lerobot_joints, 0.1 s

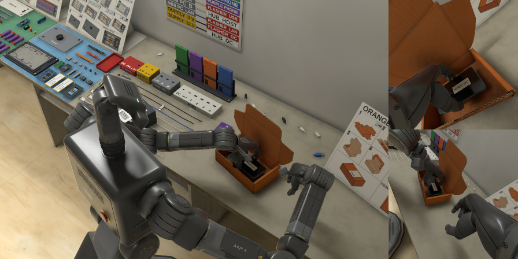R joints 46 48 -38 90 85 -72 -17, 494 -234 933, -18 18 -97, 71 71 0, 22, tips 15 21 124, 15 72 125, 6 44 74, -10 40 66, -21 39 60. L joints 37 5 -49 86 2 -81 49, 522 0 827, 2 1 -100, -100 0 -2, 65, tips 15 -5 124, 24 -86 126, 6 -86 126, -10 -43 56, -22 -42 51. Torso joints 331. Base. Camera -350 -838 2299, 41 55 -73, 78 -63 -3
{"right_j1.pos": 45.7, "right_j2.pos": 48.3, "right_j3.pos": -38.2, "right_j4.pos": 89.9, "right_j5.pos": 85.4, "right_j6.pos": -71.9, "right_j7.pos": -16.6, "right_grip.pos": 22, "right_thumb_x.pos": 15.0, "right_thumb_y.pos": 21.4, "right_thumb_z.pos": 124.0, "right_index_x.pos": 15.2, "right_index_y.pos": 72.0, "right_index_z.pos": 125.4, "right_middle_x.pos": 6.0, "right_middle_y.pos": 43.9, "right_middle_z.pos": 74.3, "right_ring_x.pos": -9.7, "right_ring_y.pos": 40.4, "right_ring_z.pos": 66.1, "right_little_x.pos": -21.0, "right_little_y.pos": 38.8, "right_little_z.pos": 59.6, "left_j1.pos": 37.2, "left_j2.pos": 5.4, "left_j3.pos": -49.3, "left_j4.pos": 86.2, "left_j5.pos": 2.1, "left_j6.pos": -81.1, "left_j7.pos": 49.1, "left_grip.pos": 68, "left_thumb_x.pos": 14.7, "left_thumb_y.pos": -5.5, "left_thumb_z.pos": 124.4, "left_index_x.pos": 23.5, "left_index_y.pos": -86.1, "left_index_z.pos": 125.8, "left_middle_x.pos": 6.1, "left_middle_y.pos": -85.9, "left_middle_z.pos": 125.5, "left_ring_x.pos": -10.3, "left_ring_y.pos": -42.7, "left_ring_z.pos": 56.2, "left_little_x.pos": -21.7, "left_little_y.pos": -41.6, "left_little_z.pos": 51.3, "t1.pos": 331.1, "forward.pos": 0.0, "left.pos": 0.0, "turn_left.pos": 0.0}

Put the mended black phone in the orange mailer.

{"right_j1.pos": 45.6, "right_j2.pos": 48.3, "right_j3.pos": -38.2, "right_j4.pos": 89.8, "right_j5.pos": 85.4, "right_j6.pos": -71.8, "right_j7.pos": -16.8, "right_grip.pos": 22, "right_thumb_x.pos": 15.1, "right_thumb_y.pos": 21.4, "right_thumb_z.pos": 124.0, "right_index_x.pos": 15.1, "right_index_y.pos": 72.2, "right_index_z.pos": 125.1, "right_middle_x.pos": 5.9, "right_middle_y.pos": 43.8, "right_middle_z.pos": 74.8, "right_ring_x.pos": -9.8, "right_ring_y.pos": 40.4, "right_ring_z.pos": 65.5, "right_little_x.pos": -21.2, "right_little_y.pos": 39.3, "right_little_z.pos": 59.2, "left_j1.pos": 35.6, "left_j2.pos": 5.8, "left_j3.pos": -50.7, "left_j4.pos": 82.8, "left_j5.pos": 1.0, "left_j6.pos": -76.0, "left_j7.pos": 50.5, "left_grip.pos": 53, "left_thumb_x.pos": 15.2, "left_thumb_y.pos": -30.4, "left_thumb_z.pos": 122.4, "left_index_x.pos": 23.1, "left_index_y.pos": -76.5, "left_index_z.pos": 125.6, "left_middle_x.pos": 5.8, "left_middle_y.pos": -72.8, "left_middle_z.pos": 123.5, "left_ring_x.pos": -10.4, "left_ring_y.pos": -43.0, "left_ring_z.pos": 56.0, "left_little_x.pos": -21.1, "left_little_y.pos": -41.1, "left_little_z.pos": 51.7, "t1.pos": 331.6, "forward.pos": 0.0, "left.pos": -0.1, "turn_left.pos": 0.0}
